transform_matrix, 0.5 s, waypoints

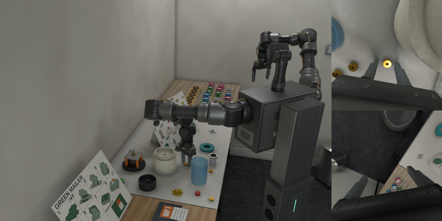R 518 -326 382, 0 0 -100, 0 100 0, 110. L 339 336 20, 0 0 -100, 98 17 0, 44. Base. Camera -1043 1169 1092, 81 -41 -42, -45 -89 0
right matrix: -1.000 0.000 -0.001 0.518 0.000 1.000 0.000 -0.326 0.001 0.000 -1.000 0.382; gripper: 0.110
left matrix: -0.175 0.985 -0.001 0.339 0.985 0.175 -0.001 0.336 -0.001 -0.001 -1.000 0.020; gripper: 0.044
base: 0.000 0.000 0.000

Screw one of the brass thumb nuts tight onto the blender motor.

right matrix: -1.000 0.001 -0.001 0.517 0.001 1.000 0.001 -0.326 0.001 0.001 -1.000 0.382
left matrix: -0.174 0.985 0.001 0.339 0.985 0.174 -0.002 0.336 -0.002 0.001 -1.000 0.015; gripper: 0.004
